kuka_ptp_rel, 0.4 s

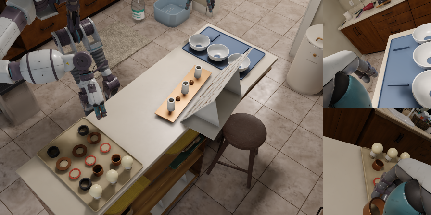R joints 95 59 -82 126 43 -88 87, 644 -231 111, -1 0 -100, 94 -33 0, 38, tips 21 29 153, 34 86 155, 9 88 155. L joints 116 119 -93 137 56 -76 67, 382 612 195, 1 0 -100, -70 -71 0, 119, tips 22 14 152, 34 -130 153, 9 -130 155. Torso joints 490. Camera 1557 -551 1267, -50 38 -78, 60 80 0

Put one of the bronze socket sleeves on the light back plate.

R: PTP_REL {A1 1.32, A2 -9.61, A3 -0.64, A4 -1.67, A5 0.06, A6 -1.00, A7 -1.62}
R: GRIP(23.2)
L: PTP_REL {A1 0.08, A2 0.09, A3 0.18, A4 0.08, A5 0.12, A6 -0.07, A7 -0.06}
